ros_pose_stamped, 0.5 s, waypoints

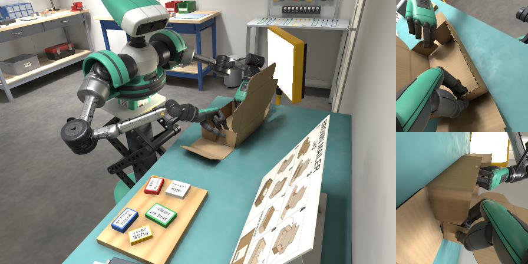R 550 -106 52, 77 5 -63, -1 100 6, 0, tips 14 39 123, 23 51 126, 6 51 124, -10 42 57, -22 41 51. L 518 120 38, -4 20 -98, 3 98 20, 0, tips 13 -39 124, 24 -49 125, 6 -51 124, -10 -43 56, -22 -42 51. Base. Camera 972 -897 616, -48 70 -53, 84 54 -5
right_pose: {position: {x: 0.5503, y: -0.1063, z: 0.0517}, orientation: {x: 0.006, y: 0.903, z: 0.029, w: 0.429}}
right_gripper: {position: 0.0000}
right_thumb: {thumb_x: 0.0139, thumb_y: 0.0388, thumb_z: 0.1231}
right_index: {index_x: 0.0231, index_y: 0.0512, index_z: 0.1257}
right_middle: {middle_x: 0.0059, middle_y: 0.0512, middle_z: 0.1242}
right_ring: {ring_x: -0.0102, ring_y: 0.0419, ring_z: 0.0568}
right_little: {little_x: -0.0217, little_y: 0.0414, little_z: 0.0515}
left_pose: {position: {x: 0.5176, y: 0.1201, z: 0.0383}, orientation: {x: -0.015, y: -0.995, z: -0.098, w: 0.019}}
left_gripper: {position: 0.0000}
left_thumb: {thumb_x: 0.0135, thumb_y: -0.0386, thumb_z: 0.1240}
left_index: {index_x: 0.0242, index_y: -0.0492, index_z: 0.1251}
left_middle: {middle_x: 0.0062, middle_y: -0.0510, middle_z: 0.1235}
left_ring: {ring_x: -0.0099, ring_y: -0.0433, ring_z: 0.0558}
left_little: {little_x: -0.0216, little_y: -0.0418, little_z: 0.0507}
base: {forward: 0.0000, left: 0.0000, turn_left: 0.000}

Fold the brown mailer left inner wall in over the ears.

right_pose: {position: {x: 0.5501, y: -0.1061, z: 0.0404}, orientation: {x: -0.003, y: 0.868, z: 0.033, w: 0.495}}
right_gripper: {position: 0.0001}
right_thumb: {thumb_x: 0.0172, thumb_y: 0.0551, thumb_z: 0.1166}
right_index: {index_x: 0.0201, index_y: 0.0392, index_z: 0.1206}
right_middle: {middle_x: 0.0053, middle_y: 0.0449, middle_z: 0.1209}
right_ring: {ring_x: -0.0104, ring_y: 0.0421, ring_z: 0.0566}
right_little: {little_x: -0.0211, little_y: 0.0406, little_z: 0.0521}
left_pose: {position: {x: 0.5181, y: 0.1224, z: 0.0250}, orientation: {x: -0.018, y: -0.994, z: -0.103, w: 0.021}}
left_thumb: {thumb_x: 0.0204, thumb_y: -0.0814, thumb_z: 0.0974}
left_index: {index_x: 0.0166, index_y: -0.0282, index_z: 0.1135}
left_middle: {middle_x: 0.0043, middle_y: -0.0349, middle_z: 0.1130}
left_ring: {ring_x: -0.0101, ring_y: -0.0435, ring_z: 0.0556}
left_little: {little_x: -0.0212, little_y: -0.0419, little_z: 0.0506}
base: {forward: -0.0001, left: 0.0000, turn_left: 0.000}
